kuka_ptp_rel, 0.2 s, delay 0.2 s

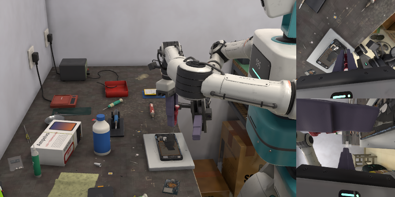R joints 51 64 -96 126 18 21 -52, 310 -2 86, 15 99 -6, -16 -3 -99, 0. L joints 94 -11 -93 74 98 -90 -127, 385 -121 73, -6 4 -100, -52 -86 0, 11. Torso joints 276. Base. Camera 432 973 646, 3 -91 -41, -100 -4 1

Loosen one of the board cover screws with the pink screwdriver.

R: PTP_REL {A1 0.12, A2 0.06, A3 -0.02, A4 0.10, A5 0.01, A6 -0.04, A7 0.09}
R: GRIP(0.2)
L: PTP_REL {A1 0.93, A2 1.90, A3 -0.85, A4 2.71, A5 0.78, A6 2.72, A7 25.75}
L: GRIP(0.0)
